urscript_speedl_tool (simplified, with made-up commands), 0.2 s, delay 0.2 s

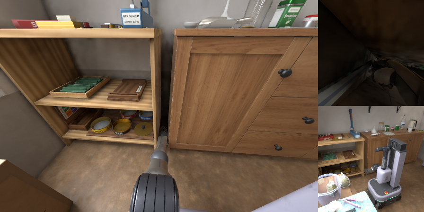R 72 779 679, 58 69 43, -55 -5 84, 0, tips 28 66 80, 25 94 101, 5 34 54, -9 31 49. Base. Head -86 35. Camera 794, 0 58 81, 100 0 0

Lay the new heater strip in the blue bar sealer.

speedl(in_tool([0.003, 0.000, 0.003, 0.00, 0.00, 0.00]), a=5)
rq_move(255)
set_thumb([0.000, 0.000, 0.000])
set_index([0.000, 0.000, 0.000])
set_middle([0.000, 0.000, 0.000])
set_ring([0.000, 0.000, 0.000])
set_base([0.000, -0.009, 0.00])
set_head([0.00, 0.00])
